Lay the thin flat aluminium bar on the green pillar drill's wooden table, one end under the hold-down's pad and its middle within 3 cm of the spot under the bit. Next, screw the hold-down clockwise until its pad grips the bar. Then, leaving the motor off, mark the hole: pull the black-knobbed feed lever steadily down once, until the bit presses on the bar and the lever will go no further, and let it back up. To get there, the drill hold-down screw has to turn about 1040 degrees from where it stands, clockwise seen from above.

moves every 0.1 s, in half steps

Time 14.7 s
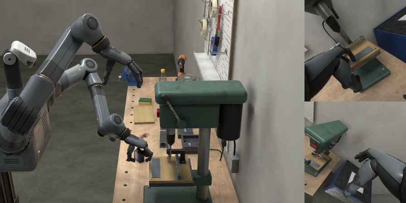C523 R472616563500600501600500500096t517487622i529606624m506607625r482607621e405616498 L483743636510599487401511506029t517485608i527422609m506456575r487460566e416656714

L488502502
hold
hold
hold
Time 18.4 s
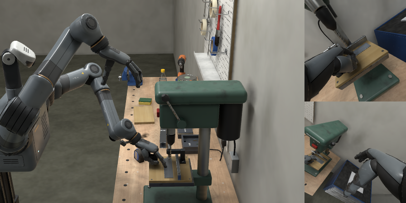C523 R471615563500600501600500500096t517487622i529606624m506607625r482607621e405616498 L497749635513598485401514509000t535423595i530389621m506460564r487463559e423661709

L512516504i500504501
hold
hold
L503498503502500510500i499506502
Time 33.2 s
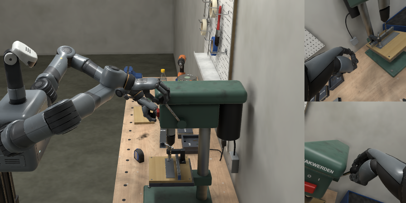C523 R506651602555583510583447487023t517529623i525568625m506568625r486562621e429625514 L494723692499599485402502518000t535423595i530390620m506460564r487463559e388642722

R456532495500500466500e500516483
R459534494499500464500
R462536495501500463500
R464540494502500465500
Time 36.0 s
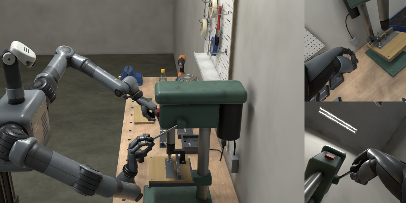C523 R495700603586451512453413485022t517533622i526572626m506571625r486562621e440696533 L493722692500599485402502518000t535423595i530390620m506460564r487463559e388642722

R502502493500502511500t502515495i498476493m500487496
R495490493501502519500e494496468
R491474493501502525500e491494452
R485460493501500532500t502520493i498480493m500491496e487492443
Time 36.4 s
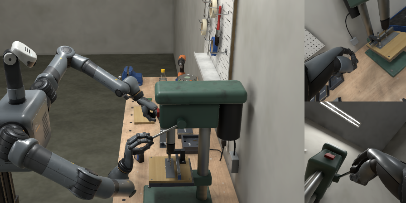C523 R494696603593465511467407486022t517529623i525569625m506567625r486562621e439695527 L493722692499599485402502518000t535423595i530390620m506460564r487463559e388642722

R485452493500500534500e483492442
R486450492501500536500e480496448
R491450493501500536500e479500455
R493450492500502534500
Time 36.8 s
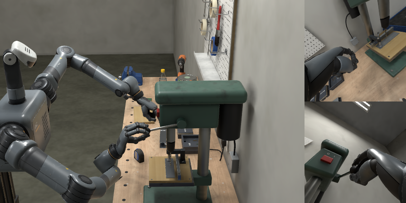C523 R491687603599489512490401486022t517529623i525568625m506567624r486562621e436694516 L493722692500599485402502518000t535423595i530390620m506460564r487463559e388642722

R497450491500502534500
R499450492500500534500
R502448493501500536500
R505448492501500536500e505474490
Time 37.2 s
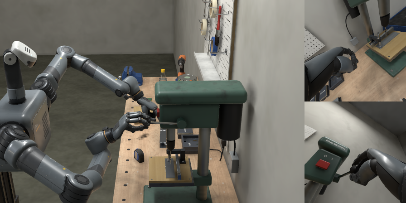C523 R491677603598515511517402486022t517529623i525569625m506567624r486562621e435691511 L493722692499599485402502518000t535423595i530390620m506460564r487463559e388642722

R507450491500500534500
R510450492500500534500
R514450493499500537500
R516452492499500537500m500493498
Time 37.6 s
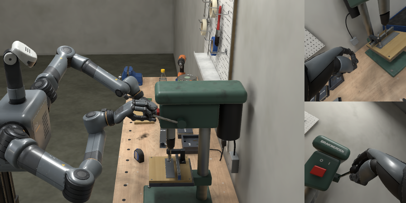C523 R494667603590541512543411486022t517529623i525568625m506567624r486562621e437686511 L493722692499599485402502518000t535423595i530390620m506460564r487463559e388642722

R519454493500500534500e516468515
R521454492500502534500e519464516
R525456493498500535500
R527456492499500537500t501517495i499486496m500495498
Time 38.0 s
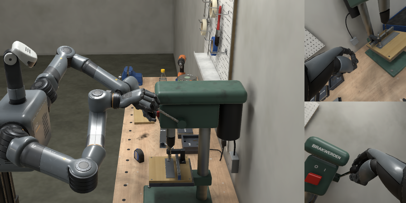C523 R500658603574567511568427487022t517529623i525568625m506567624r486562621e440679516 L494722692499599485402502518000t535423595i530390620m506460564r487463559e388642722

R530460493501500536500t500506499i500495499m500498499
R534462494500500534500t500499500i500501500m500501500r500501500
R534464494500500534500t500499500i500501500m500501500r500502500
R537466495500500534500t500498500i500502500m500502500r500503500
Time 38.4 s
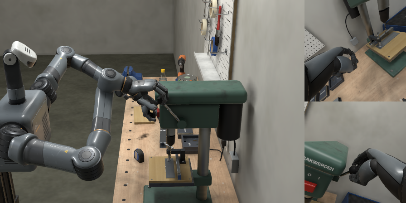C523 R507650602553584511584448486027t518527623i526571625m506568625r486563621e444672523 L493722692500599485402502518000t535423595i530390620m506460564r487463559e388642722

R532476499500500528500t500498500i500501500m500503500r500503500e510464526
R522484501499498522500t500493500i500504500m500506500r499507500 L500500500
R509492501t500488500i501510499m500511500r499513500
Rt499482500i501514499m500515500r498519500
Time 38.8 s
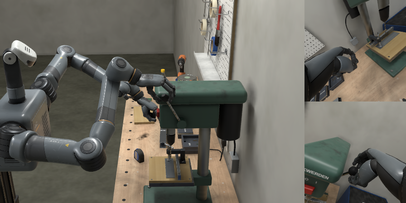C523 R510648602542590511590459487037t517521624i526575625m506574625r485570621e446666527 L494722692499599485402502518000t535423595i530390620m506460564r487463559e389642722

R500498500i501511500
Rt500491500r499510500
Rt500497500i500501500
R497494499
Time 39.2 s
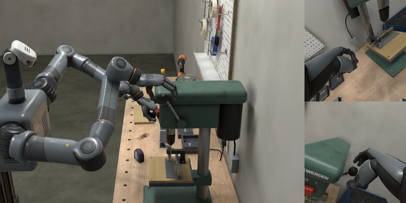C523 R510648602542590511590459487062t517507624i527586625m506586625r484586621e446666528 L493722692500599485402502518000t535423595i530390620m506460564r487463559e389642722

R490480497
R479462495
R467446493
R455438487
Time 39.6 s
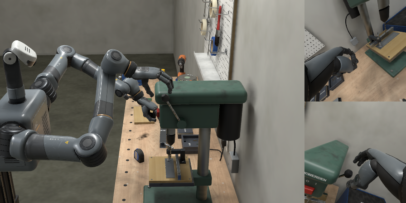C523 R505638601542590511590459487062t517507624i527586625m506586625r484586621e446662528 L494722692499599485402502518000t535423595i530390620m506460564r487463559e389642722

R439444480e496468495
R427454476e488456474
R421462472e478444453
R426470472e472440448
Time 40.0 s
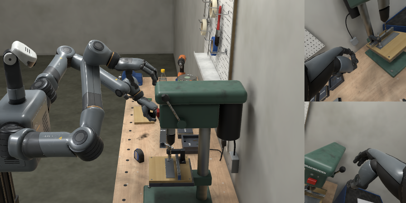C523 R489629595543590511590459487062t517507624i527586625m506586625r484586621e444653523 L494722692500599485402502518000t535423595i530390620m506460564r487463559e388642722

R443480479e473452457 L497500499
R465488487e480466475
R486496497499500503500e491486488
hold
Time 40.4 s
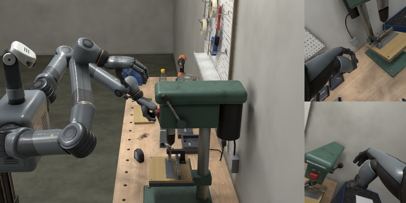C523 R483626593542590511590459487062t517507624i527586625m506586625r484586621e440646516 L493722692500599485402502518000t535423595i530390620m506460564r487463559e388642722

R503500503
hold
hold
hold
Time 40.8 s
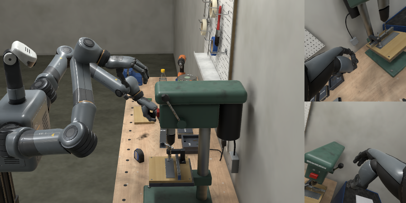C523 R483626593542590511590460487062t517507624i527586625m506586625r484586621e440646516 L493722692500599485402502518000t535423595i530390620m506460564r487463559e388642722

hold
hold
hold
hold
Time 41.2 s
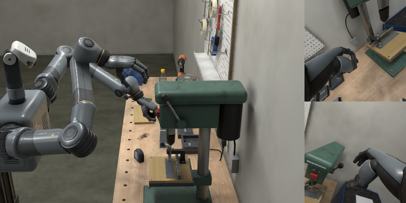C523 R483626593542590511590459487062t517507624i527586625m506586625r484586621e440646516 L493722692500599485402502518000t535423595i530390620m506460564r487463559e388642722

hold
R497500499
hold
hold
hold
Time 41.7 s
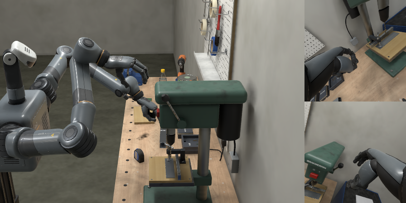C523 R483626593542590511590459487062t517507624i527586625m506586625r484586621e440646516 L493722692500599485402502518000t535423595i530390620m506460564r487463559e388642722

hold
hold
hold
hold
